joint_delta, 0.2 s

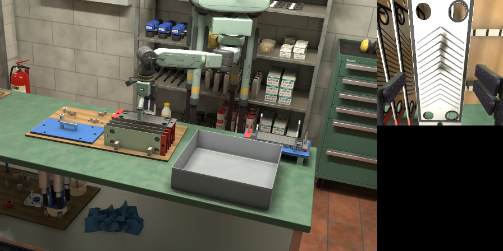R joints 13 100 88 62 82 96 36, 693 -448 124, 0 0 -100, -94 35 -1, 104. Torso joints 603. Base. Camera 2414 -536 870, -90 14 -42, 13 99 7

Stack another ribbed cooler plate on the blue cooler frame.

R497491505508505489497500 B500500500
